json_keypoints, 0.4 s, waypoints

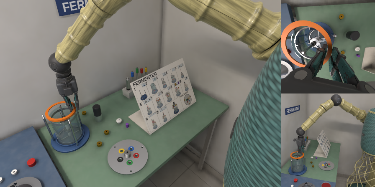R 874 19 208, 0 -1 -100, -58 -82 1, 16. Base. Camera 208 408 784, 46 -66 -59, -83 -56 -2
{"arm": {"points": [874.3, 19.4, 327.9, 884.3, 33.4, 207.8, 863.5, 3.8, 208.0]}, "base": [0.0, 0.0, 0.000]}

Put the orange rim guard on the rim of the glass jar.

{"arm": {"points": [873.8, 19.2, 322.6, 883.4, 31.7, 202.6, 864.9, 5.4, 202.6]}, "base": [0.3, 0.0, 0.000]}
